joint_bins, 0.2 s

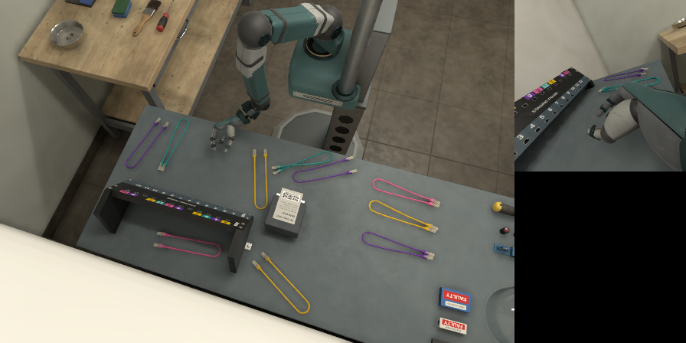R joints -55 54 133 -79 78, 329 445 901, -6 93 -36, 100 6 -1, 12, tips 15 27 124, 15 66 125, 6 43 75. Torso joints 667. Base. Camera -34 938 2090, 16 -35 -93, -95 -29 -5

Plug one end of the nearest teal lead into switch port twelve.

128 128 128 128 128 31 128 128 128 128 128 128 128 128 128 128 176 128 128
